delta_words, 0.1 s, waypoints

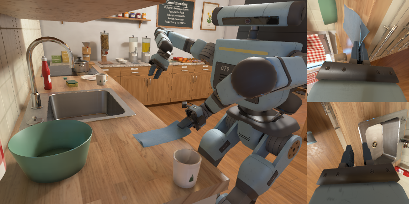R 12 207 1018, -35 80 -49, -81 -52 -28, 26. L 140 371 748, -80 43 -42, 39 90 20, 3. Camera 396, 1 33 94, 100 -4 0

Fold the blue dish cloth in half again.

R right 0 tipright 1 L right 24 up 25 away 11 tipaway 5 tipright 10 close 3
